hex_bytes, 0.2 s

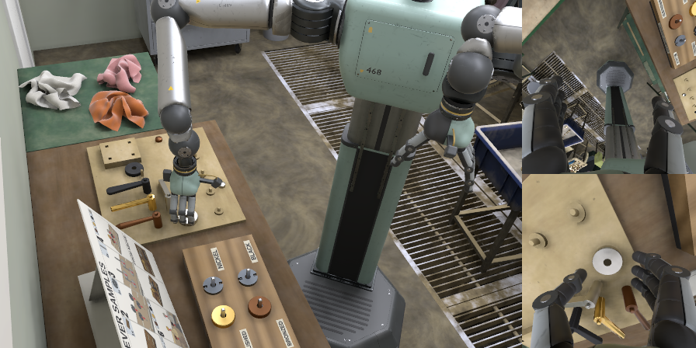R -134 1102 1038, 0 100 0, -9 0 -100, 67, tips 0 -43 145, 23 42 147, 0 42 147, -23 42 146. L 401 733 829, 0 100 0, -95 0 31, 126, tips 0 76 145, 23 -74 147, 0 -74 147, -23 -74 147. Base. Camera 1160, 4 68 73, 100 -6 0

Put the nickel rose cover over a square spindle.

81580380280080080076B800800800800800800800800800800800800800800800800800800000800800800800800800800800800800800800800800800
